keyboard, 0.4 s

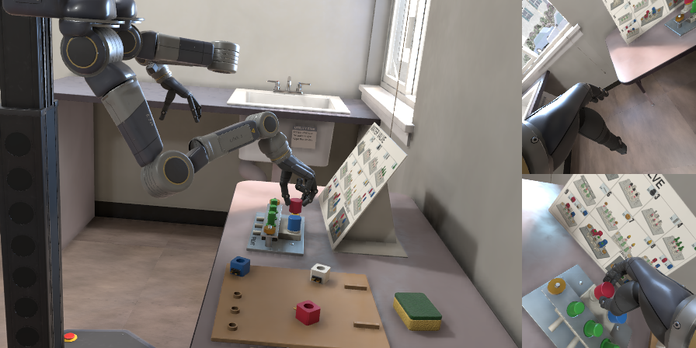R 130 467 1372, 2 100 0, 97 -2 26, 26, tips 15 26 124, 24 67 125, 6 67 125, -10 43 56, -22 42 51. L -250 351 1809, 0 100 0, -99 0 -10, 96, tips 15 12 123, 21 -106 124, 4 -106 125, -13 -107 122, -28 -104 102. Base. Camera 556, 2 28 96, 100 -8 0

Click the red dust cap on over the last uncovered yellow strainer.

R> f9 s1 x15
